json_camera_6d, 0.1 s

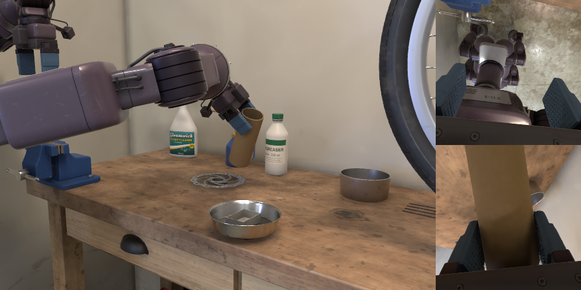R 82 -59 1086, 65 75 10, 42 -47 78, 58. L -428 -178 981, 0 98 19, 79 12 -60, 94. Camera 335, 0 -98 -19
{"right": {"position": [0.082, -0.059, 1.086], "rotation": [-0.635, 0.463, 0.618, 0.420, -0.465, 0.779], "gripper": 0.058}, "left": {"position": [-0.428, -0.178, 0.981], "rotation": [0.613, -0.146, 0.776, 0.790, 0.118, -0.602], "gripper": 0.094}}

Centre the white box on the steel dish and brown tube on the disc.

{"right": {"position": [0.059, -0.070, 1.106], "rotation": [-0.631, 0.582, 0.513, 0.312, -0.415, 0.855], "gripper": 0.054}, "left": {"position": [-0.428, -0.178, 0.981], "rotation": [0.613, -0.146, 0.777, 0.790, 0.118, -0.602], "gripper": 0.094}}
